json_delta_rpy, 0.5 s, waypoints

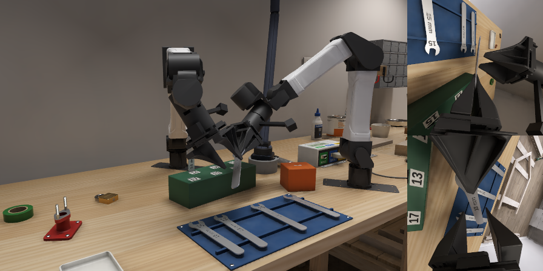R 383 6 127, -7 53 -84, -1 85 53, 44. L 331 11 129, 77 -30 -56, 39 -47 79, 1. Camera 1063 220 310, -91 -38 -17, -38 92 -1

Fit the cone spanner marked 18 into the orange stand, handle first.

{"right": {"position": {"x": 45.3, "y": -30.1, "z": 21.9}, "rotation": {"roll": 3.4, "pitch": -6.1, "yaw": -3.3}}, "left": {"position": {"x": -25.3, "y": 21.2, "z": 7.0}, "rotation": {"roll": -3.1, "pitch": 6.9, "yaw": 4.9}, "grip": 0.00}}
